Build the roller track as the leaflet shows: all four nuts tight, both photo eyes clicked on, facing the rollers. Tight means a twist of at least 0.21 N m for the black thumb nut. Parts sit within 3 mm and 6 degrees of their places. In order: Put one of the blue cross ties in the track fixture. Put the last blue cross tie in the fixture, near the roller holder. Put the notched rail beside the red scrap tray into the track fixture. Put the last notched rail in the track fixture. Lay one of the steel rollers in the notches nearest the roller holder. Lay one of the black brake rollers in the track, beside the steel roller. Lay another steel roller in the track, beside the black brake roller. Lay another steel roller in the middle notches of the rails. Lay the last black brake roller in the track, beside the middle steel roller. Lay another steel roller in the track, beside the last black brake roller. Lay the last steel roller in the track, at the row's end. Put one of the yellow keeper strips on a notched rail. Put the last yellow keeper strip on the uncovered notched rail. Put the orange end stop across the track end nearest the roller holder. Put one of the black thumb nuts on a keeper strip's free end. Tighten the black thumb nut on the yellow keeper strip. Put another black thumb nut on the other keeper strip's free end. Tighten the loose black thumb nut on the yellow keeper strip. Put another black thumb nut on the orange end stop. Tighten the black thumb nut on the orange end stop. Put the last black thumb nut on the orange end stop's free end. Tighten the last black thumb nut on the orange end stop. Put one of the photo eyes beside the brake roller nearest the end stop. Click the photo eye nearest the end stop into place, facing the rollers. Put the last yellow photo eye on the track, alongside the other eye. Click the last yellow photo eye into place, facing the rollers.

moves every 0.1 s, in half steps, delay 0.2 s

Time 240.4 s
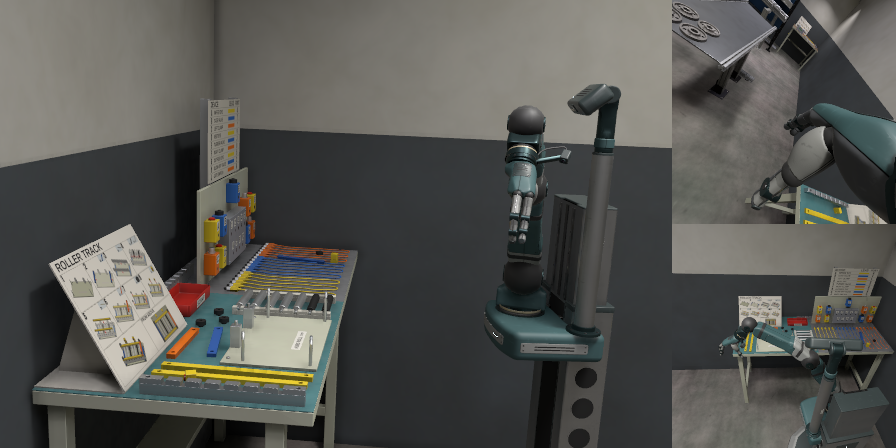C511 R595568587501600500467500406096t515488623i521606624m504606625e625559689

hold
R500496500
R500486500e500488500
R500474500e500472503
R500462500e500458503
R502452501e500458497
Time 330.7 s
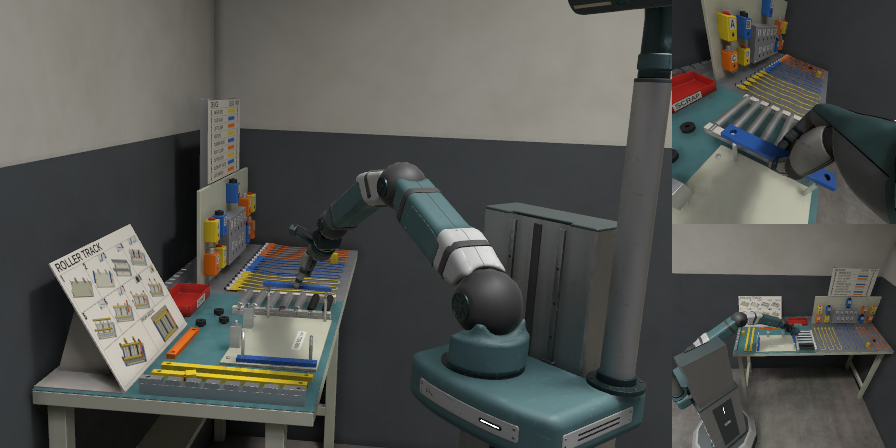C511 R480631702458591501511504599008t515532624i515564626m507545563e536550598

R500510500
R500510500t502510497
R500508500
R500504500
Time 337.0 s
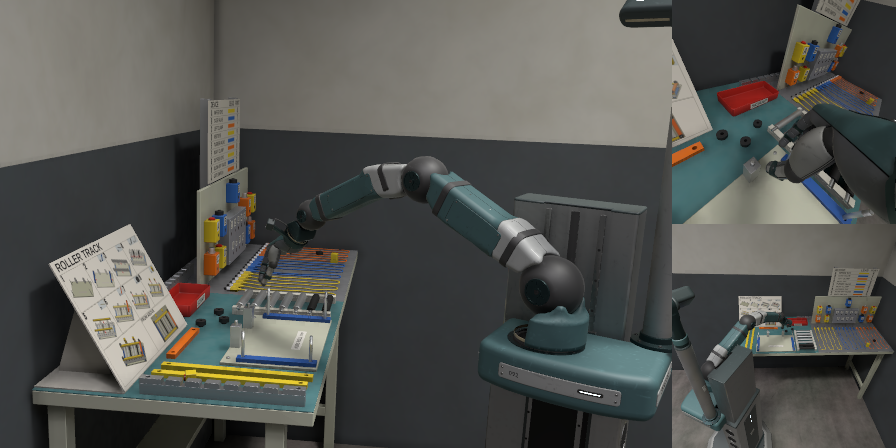C511 R457625685462591484469504595016t515525625i515569626m507544574e549547611

R498500499 B424494587
B423494587
B423493589
B425493587
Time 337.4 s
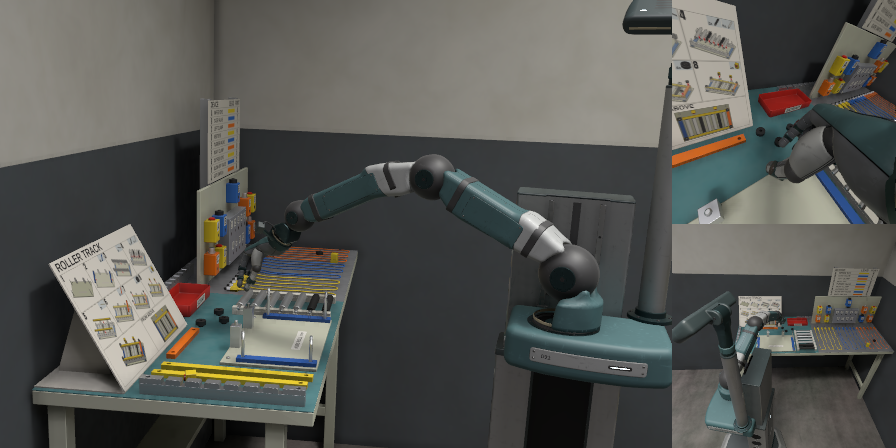C511 R446625672467591475447504585016t515525625i515569626m507544574e554547622

B427494583
B430494578
B433495576
B437495572
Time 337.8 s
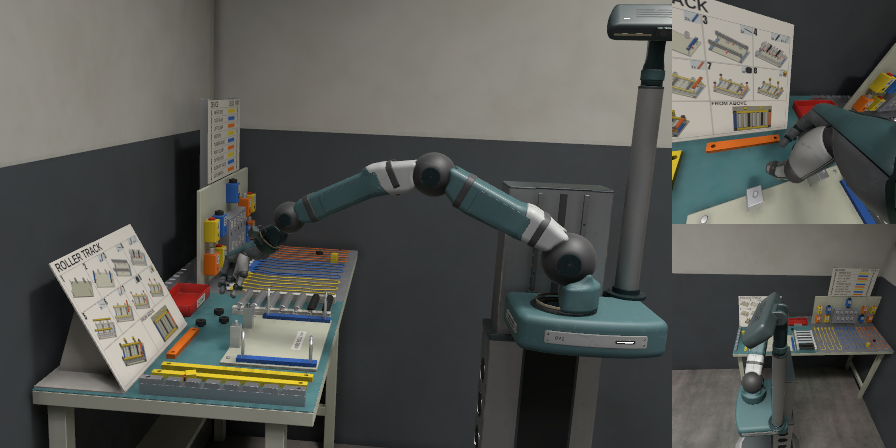C511 R440625656474591468428504569016t515525625i515569626m507544574e556547634

B441495567
R500500500 B446496562
B451497553
R499500502 B458497546
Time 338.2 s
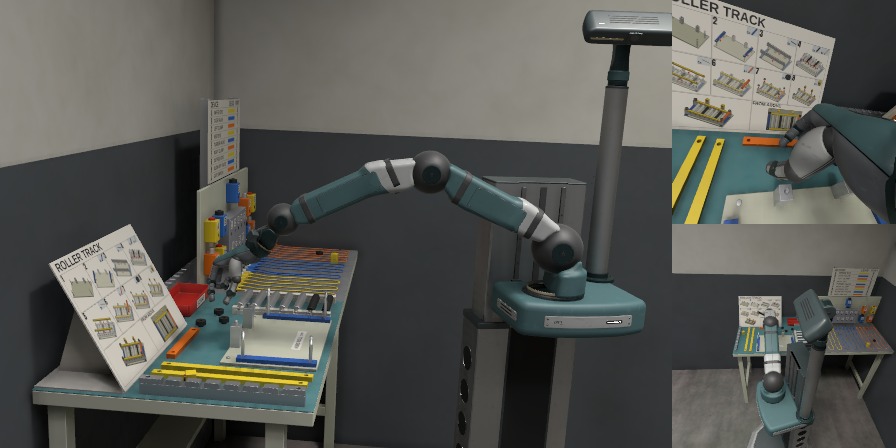C511 R437625641482591463415504552016t515525625i515569626m507544574e556547644

R498500499500500500500 B464498540
B472498531
B479499521
B486499514
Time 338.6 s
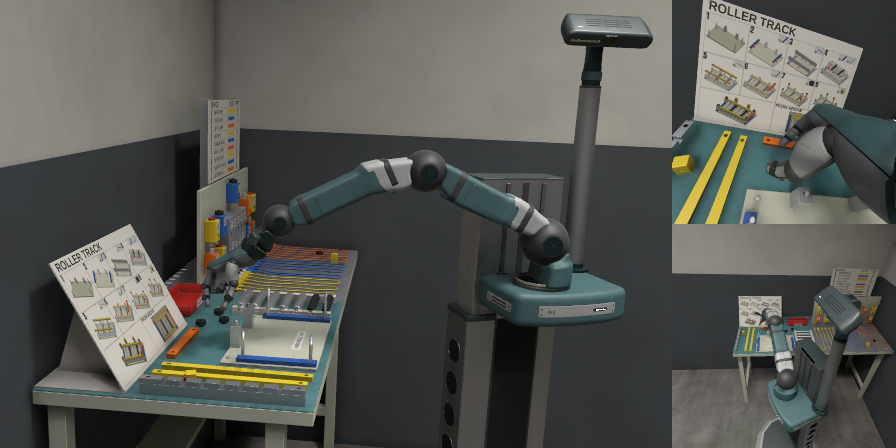C511 R437625633487591461409504541016t515525625i515569626m507544574e554547652

R502498501
B499499500
B501499493
B500499485
